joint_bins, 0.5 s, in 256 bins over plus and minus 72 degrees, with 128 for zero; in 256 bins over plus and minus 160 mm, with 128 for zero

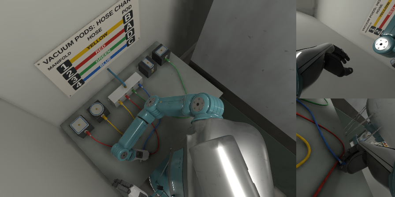R joints 39 18 -67 84 73 -102 -118, 281 -89 15, 1 4 -100, -100 7 0, 12, tips 13 30 125, 24 57 125, 6 57 125. L joints -23 10 -27 133 -52 -5 35, 374 55 270, 89 -25 -39, -31 32 -89, 25, tips 15 -26 124, 24 -67 126, 6 -67 125. Torso joints 437. Base. Camera 251 -6 1181, 1 -35 -94, -100 -4 1

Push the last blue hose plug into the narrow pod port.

128 131 131 133 130 128 131 0 129 132 127 127 126 128 128 127 128 128 128 128 128 128 128 128 68 128 128 128 128 128 128 128 128 128 128 128 128 128
